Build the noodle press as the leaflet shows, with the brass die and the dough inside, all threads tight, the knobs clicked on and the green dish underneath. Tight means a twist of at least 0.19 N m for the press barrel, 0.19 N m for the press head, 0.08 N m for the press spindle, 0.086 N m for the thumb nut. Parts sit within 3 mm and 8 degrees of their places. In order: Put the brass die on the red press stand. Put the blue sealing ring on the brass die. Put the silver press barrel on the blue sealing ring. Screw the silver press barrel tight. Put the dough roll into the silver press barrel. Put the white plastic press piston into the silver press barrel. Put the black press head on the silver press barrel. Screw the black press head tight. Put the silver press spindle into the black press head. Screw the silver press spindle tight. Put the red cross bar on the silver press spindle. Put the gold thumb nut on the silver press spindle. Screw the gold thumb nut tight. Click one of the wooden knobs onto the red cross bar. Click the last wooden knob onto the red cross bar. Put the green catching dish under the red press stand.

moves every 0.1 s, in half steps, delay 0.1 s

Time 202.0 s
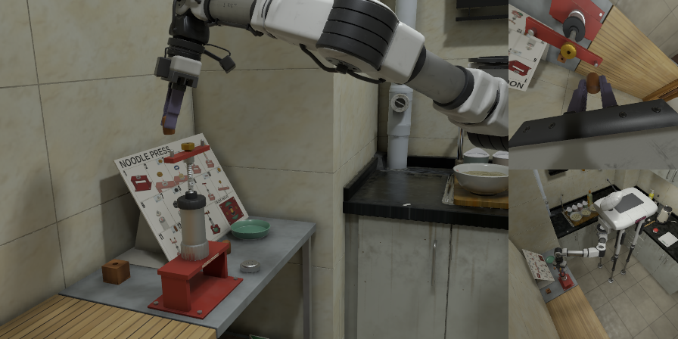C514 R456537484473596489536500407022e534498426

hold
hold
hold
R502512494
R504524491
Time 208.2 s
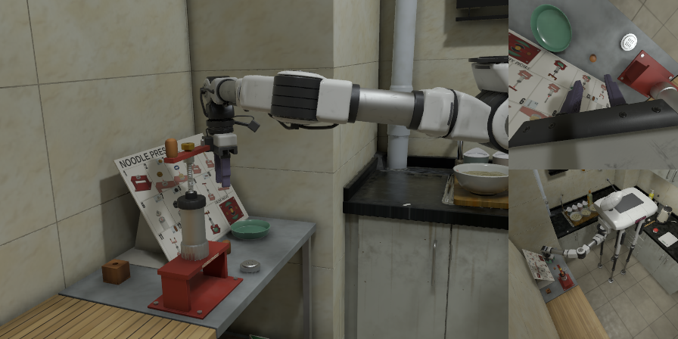C514 R476586550500600499536499407039e517524470

R498618499
R500608500
R500580500
R500550500
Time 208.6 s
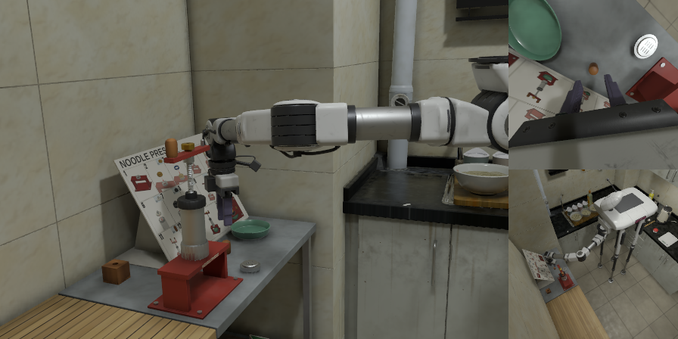C514 R476610550500600499536499407039e516536471

R500522500
R500510500
hold
R498502499
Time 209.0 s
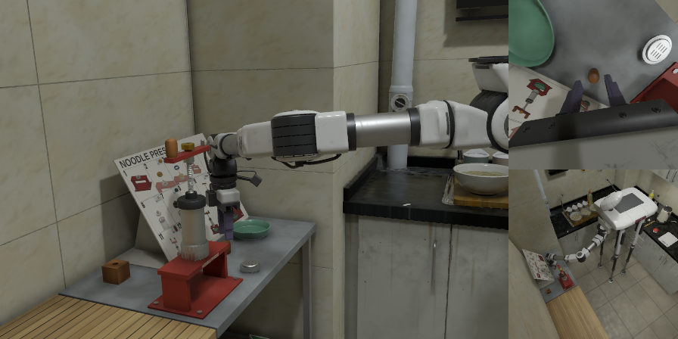C514 R476617550500600500536500407039e516540471

hold
hold
R500516500
R500532500
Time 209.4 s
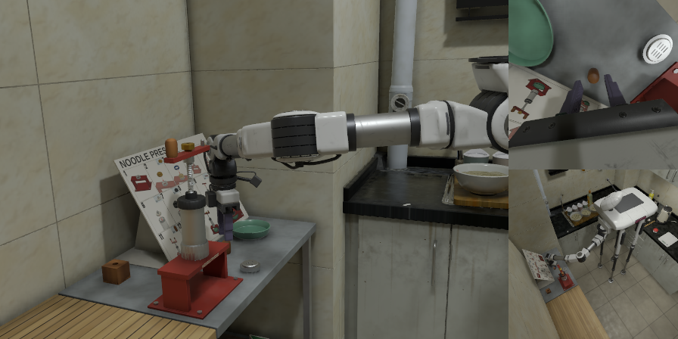C514 R476618550500600500536500407039e516540471

R500544500
R500540500
R503526499
hold
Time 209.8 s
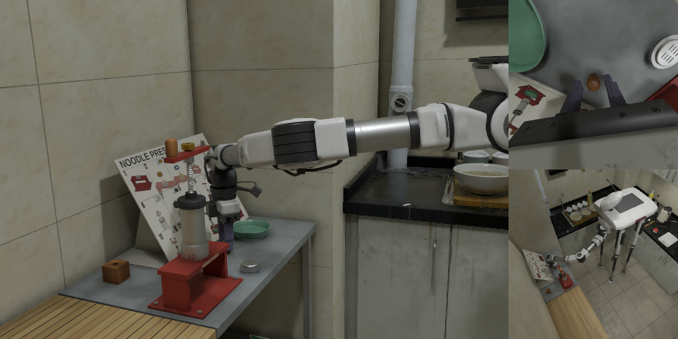C514 R476625550500600500536500407039e517544472

hold
R498500499500500500473
hold
hold
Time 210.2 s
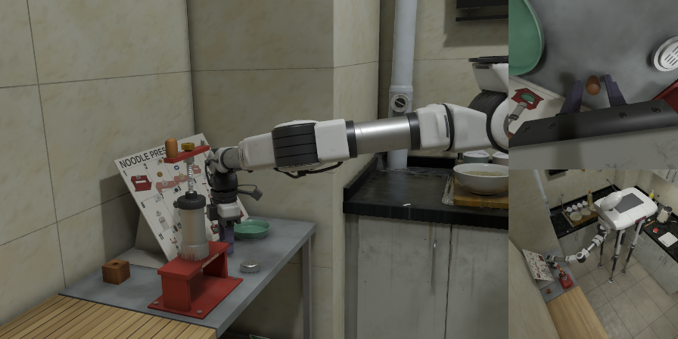C514 R476626550500600500536500407039e517545472

hold
hold
hold
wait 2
R500484500
